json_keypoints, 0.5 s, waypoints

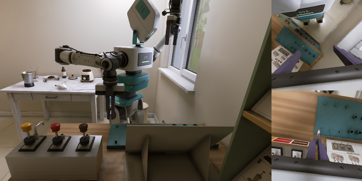R 276 -502 185, 3 -2 -100, 77 64 1, 8. L 320 40 546, 0 0 -100, 0 100 0, 128. Base. Camera 720 -933 539, -54 78 -33, 81 59 5
{"right": {"points": [272.8, -499.0, 305.2, 264.9, -510.7, 185.2, 286.8, -492.6, 185.4]}, "left": {"points": [319.8, 40.1, 665.7, 319.6, 114.0, 545.7, 319.7, -34.0, 545.7]}, "base": [0.0, 0.0, 0.000]}

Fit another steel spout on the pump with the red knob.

{"right": {"points": [198.9, -671.4, 359.0, 191.9, -678.7, 239.0, 207.7, -665.8, 239.0]}, "left": {"points": [319.8, 40.0, 665.7, 319.6, 114.0, 545.7, 319.8, -34.0, 545.6]}, "base": [-0.2, 0.0, -0.001]}
